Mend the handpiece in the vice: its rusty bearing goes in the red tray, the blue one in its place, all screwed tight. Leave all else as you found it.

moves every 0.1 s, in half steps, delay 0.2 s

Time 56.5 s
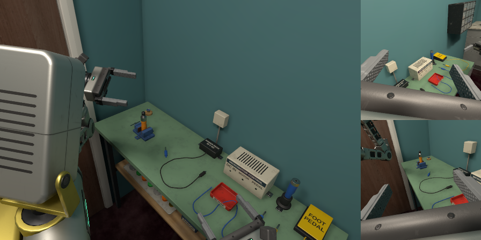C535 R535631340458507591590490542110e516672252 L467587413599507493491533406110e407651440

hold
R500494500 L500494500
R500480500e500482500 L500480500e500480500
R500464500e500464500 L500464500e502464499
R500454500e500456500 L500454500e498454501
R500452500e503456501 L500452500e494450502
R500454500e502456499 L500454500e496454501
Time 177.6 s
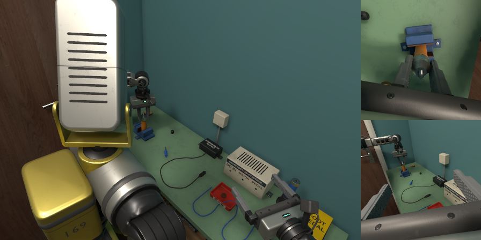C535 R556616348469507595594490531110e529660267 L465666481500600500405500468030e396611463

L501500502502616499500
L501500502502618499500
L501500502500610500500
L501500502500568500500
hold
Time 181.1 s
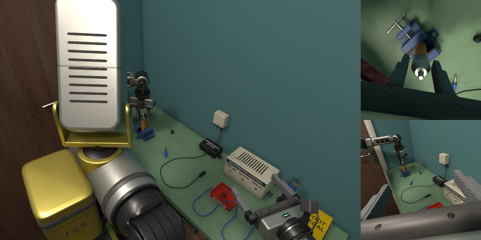C535 R556616348469507595594490531110e529660267 L465666481500600500600500492040e396611463

L500500500500384500500
L500500500500392500461
L500500500500432500500
hold
L501500502500496500500
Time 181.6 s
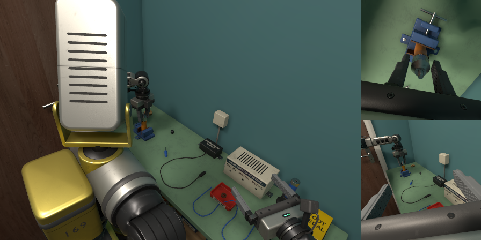C535 R556616348469507595594490531110e529660267 L465666481500600500553500585040e395611463

L501500502500508500500
L501500502500550500500
L502500499500594500500
L502500499500614500500e499494503
L500500500500618500500
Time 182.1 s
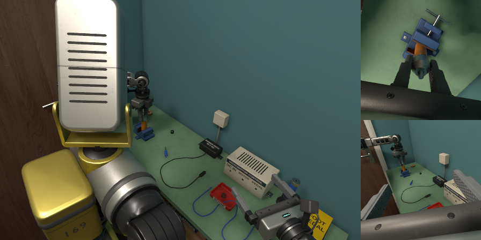C535 R556616348469507595594490531110e529660267 L465666481500600500558500582029e395611463

L500500500500616500500
L500500500500616500500
L500500500500618500500
L500500500500618500500
L500500500500618500500
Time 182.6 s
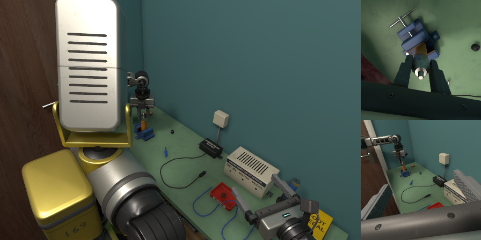C535 R556616348469507595594490531110e529660267 L465666481500600500599500486029e395611463

L500500500500618500500
L500500500502616499500
L500500500502616499500
L500500500500618500500
L500500500500618500500e501496502
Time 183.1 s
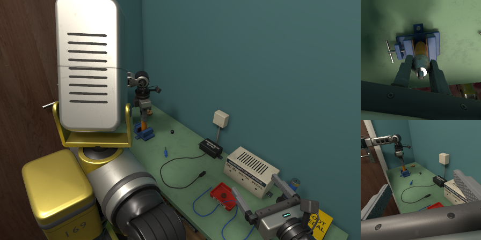C535 R556616348469507595594490531110e529660267 L465666481500600500531500405029e396611463

L501500502500618500500
L501500502500616500500
L501500502502616499500
L501500502502618499500
L501500502500618500500
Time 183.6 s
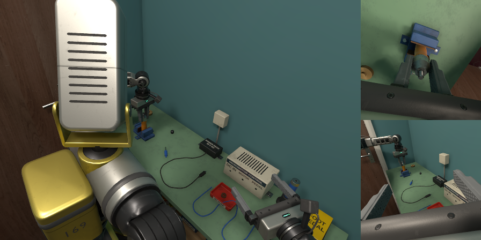C535 R556616348469507595594490531110e529660267 L465666481500600500428500431029e396611463

L501500502500616500500
L501500502500616500500
L501500502500618500500e501496502
L501500502499618498500
L501500502500610500500
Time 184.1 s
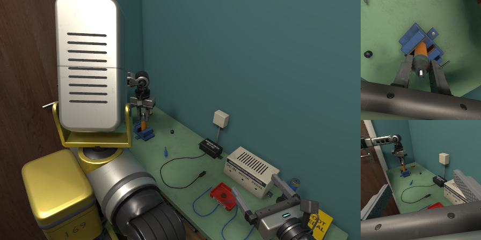C535 R556616348469507595594490531110e529660267 L465666481500600500406500534029e396611463

L501500502500568500500
hold
hold
hold
L501500502500500500510
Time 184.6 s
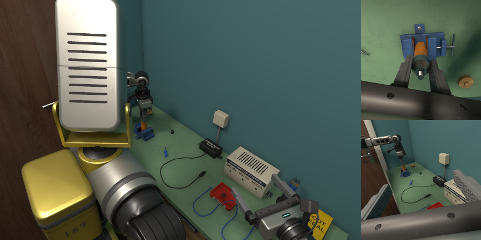C535 R556616348469507595594490531110e529660267 L465666481500600500454500589029e396611463

hold
hold
hold
L500500500500474500500
L500502500500426500500
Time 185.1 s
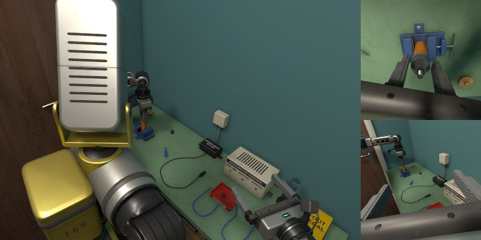C535 R556616348469507595594490531110e529660267 L465666481500600500455500589039e396611463

L500502500500394500500
L502500499500384500500
L500498500500382500500
L500500500500382500500
L500500500500384500500e496492501
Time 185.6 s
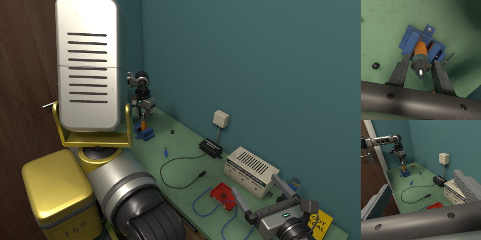C535 R556616348469507595594490531110e529660267 L466666481500600500408500539039e396611463

L500500500500384500500
L500500500502382499500
L499502498500382500500
L500500500500384500500
L500498500500384500500
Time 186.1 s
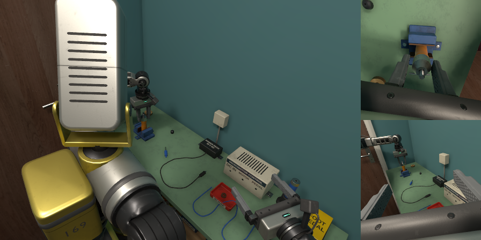C535 R556616348469507595594490531110e529660267 L466666481500600500418500443039e396610463

L500500500500382500500
L500500500500382500500
L500500500500384500500
L500500500500384500500
L500500500500382500500
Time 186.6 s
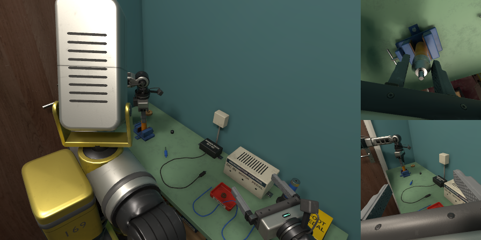C535 R556616348469507595594490531110e529660267 L465666481500600500526500403039e396611463

L500500500500382500500
L500500500500384500500
L500500500500384500500e499494503
L500500500500382500500
L500498500500382500500
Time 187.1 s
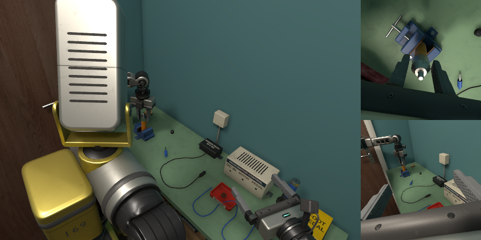C535 R556616348469507595594490531110e529660267 L465666481500600500598500481039e396611463

L500500500500410500461
L500500500500458500500
hold
hold
L500500500500526500500
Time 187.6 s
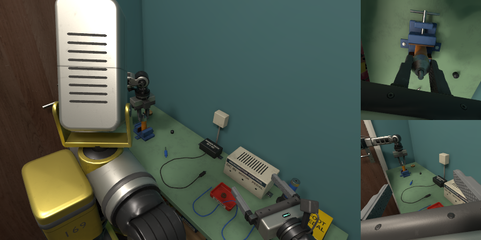C535 R556616348469507595594490531110e529660267 L465666481500600500579500562029e395611463

L500500500500574500500
L500502500500606500500
L500502500500616500500
L500502500500618500500
L500502500500618500500
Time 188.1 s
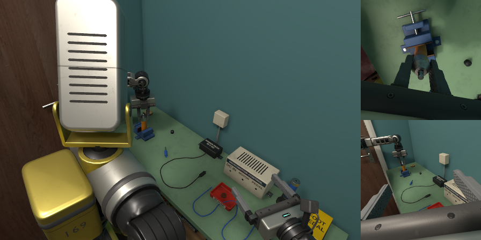C535 R556616348469507595594490531110e529660267 L465666481500600500598500519029e395611463

L500502500500616500500
L500502500500616500500
L500502500500618500500e501496502
L500502500500618500500
L500502500500616500500
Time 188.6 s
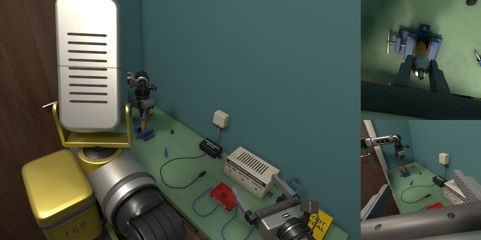C535 R556616348469507595594490531110e529660267 L465666481500600500560500420029e396611463

L500502500500616500500
L500502500500618500500
L501502502500618500500
L501502502500618500500
L501502502500618500500
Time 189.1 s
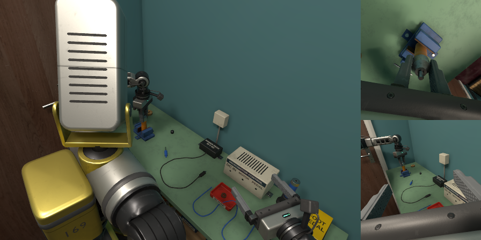C535 R556616348469507595594490531110e529660267 L465666481500600500455500411029e396611463

L501502502500616500500e496492501
L501502502500618500500
L501500502500620500500
L500500500500620500500
L500500500500620500500
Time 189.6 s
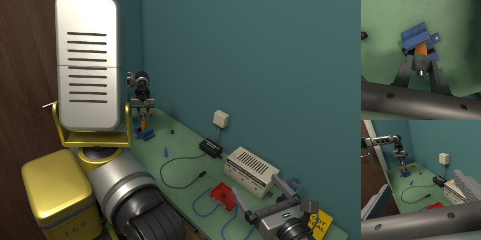C535 R556616348469507595594490531110e529660267 L465666481500600500400500500030e396610463

L500500500500620500500
L500500500500594500500
L500500500500544500500
L498500501500514500500
hold
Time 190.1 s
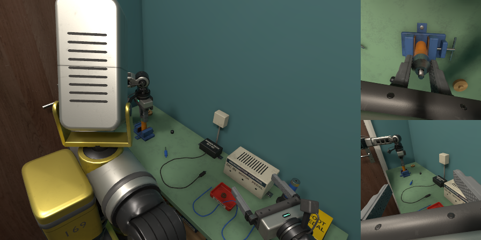C535 R556616348469507595594490531110e529660267 L466666481500600500449500586030e396611463

hold
L500500500500502500517
hold
hold
L500500500
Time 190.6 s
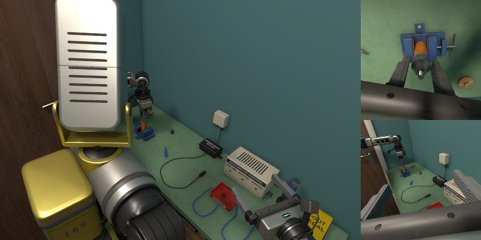C535 R556616348469507595594490531110e529660267 L465666481500600500454500589047e396611463

L500484500500492500500
L500454500500474500500
L513426502505450496497
L533408504515426489500
L562426509521412480496
